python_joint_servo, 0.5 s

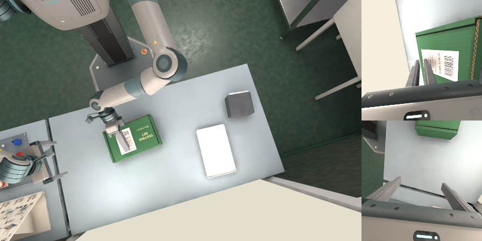R joints 106 42 -114 89 -74 81 -49, 641 -301 198, -10 0 -99, 99 3 -10, 128. L joints 88 8 -116 104 -148 81 25, 687 -31 110, 76 2 -65, -65 -1 -76, 13. Torso joints 735. Base. Camera 798 202 1132, -14 5 -99, 34 94 0
right.servo_j([1.845, 0.730, -1.994, 1.558, -1.293, 1.411, -0.851])
right.gripper.move(0.128)
left.servo_j([1.542, 0.144, -2.019, 1.822, -2.592, 1.420, 0.433])
left.gripper.move(0.013)
torso.move(0.735)
base.move(0.000, 0.000, 0.000)

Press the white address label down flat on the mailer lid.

left.servo_j([1.557, 0.149, -2.006, 1.832, -2.578, 1.423, 0.423])
